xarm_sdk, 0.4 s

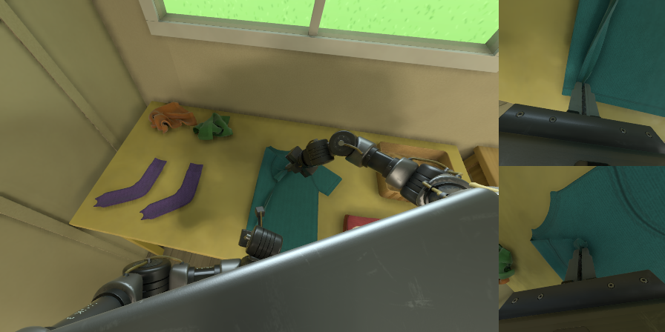R 515 -315 827, 38 20 -90, -76 -50 -42, 4. L 282 -92 827, 29 -1 -96, -48 -87 -14, 3. Base. Head -17 57. Camera 117 -21 1565, 52 -16 -84, -30 -96 0
right.set_servo_cartesian([514.6, -315.2, 826.6, -154.9, -2.3, -57.8])
right.set_gripper_position(29)
left.set_servo_cartesian([282.2, -91.9, 826.9, -171.6, -14.9, -31.2])
left.set_gripper_position(26)
base.move(0.0, 0.0, 0.0)
head.move(-17.2, 57.2)

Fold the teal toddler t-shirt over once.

right.set_servo_cartesian([519.9, -306.9, 844.8, -156.5, -4.9, -53.6])
right.set_gripper_position(0)
left.set_servo_cartesian([282.2, -91.8, 826.8, -171.6, -14.9, -31.2])
left.set_gripper_position(41)
